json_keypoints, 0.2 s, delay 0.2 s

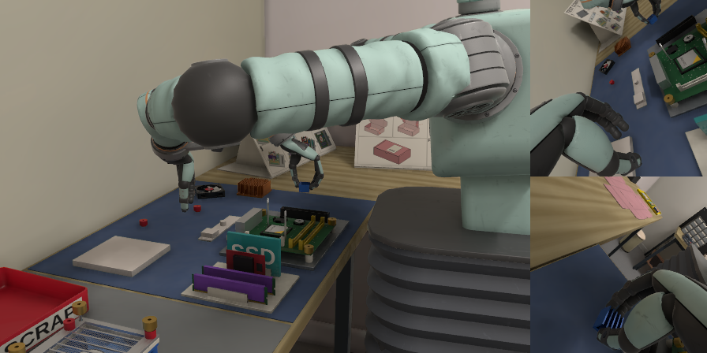R 372 -297 59, 0 0 -100, -100 -3 0, 20, tips 12 21 104, 21 53 105, 6 55 105. L 497 99 130, 0 0 -100, -35 94 0, 28, tips 13 -19 105, 20 -60 106, 6 -59 105. Base. Camera 82 979 449, 28 -92 -27, -96 -29 0
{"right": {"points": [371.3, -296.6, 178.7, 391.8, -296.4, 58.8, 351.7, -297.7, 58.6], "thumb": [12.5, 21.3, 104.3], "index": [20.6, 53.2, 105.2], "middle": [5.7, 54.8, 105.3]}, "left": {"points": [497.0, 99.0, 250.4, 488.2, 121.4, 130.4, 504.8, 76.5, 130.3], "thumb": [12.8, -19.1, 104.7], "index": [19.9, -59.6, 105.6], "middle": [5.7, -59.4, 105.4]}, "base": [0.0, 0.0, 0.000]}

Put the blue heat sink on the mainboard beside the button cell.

{"right": {"points": [380.6, -190.2, 191.0, 392.9, -190.8, 71.0, 368.0, -189.4, 71.1], "thumb": [13.5, 29.7, 102.4], "index": [19.6, 48.7, 104.2], "middle": [5.1, 50.4, 103.4]}, "left": {"points": [497.4, 99.4, 250.1, 488.5, 121.8, 130.1, 505.2, 76.8, 130.1], "thumb": [13.1, -18.4, 105.0], "index": [19.6, -60.0, 105.9], "middle": [5.6, -59.5, 105.3]}, "base": [0.1, 0.1, 0.000]}
